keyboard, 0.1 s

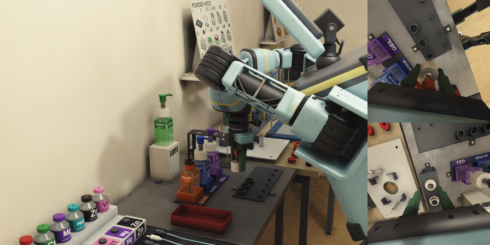R 164 526 1814, 1 100 0, -40 0 -91, 43. L 171 597 1521, 0 100 0, 39 0 -92, 43. Base. Camera 1491, -1 28 96, 100 2 0

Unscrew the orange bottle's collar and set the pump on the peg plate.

L> d3 f16 w1 x10
